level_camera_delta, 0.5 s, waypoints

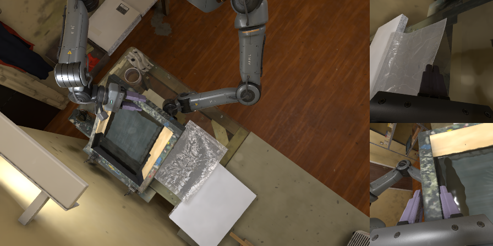R -165 854 216, 88 47 -8, -43 71 -56, 36. L -71 1169 72, -2 57 -82, -61 64 47, 2. Base. Camera 1967, 0 99 16, 100 0 0

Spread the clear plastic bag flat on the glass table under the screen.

R500499499500500500464 L407506571500500500498 B500500500
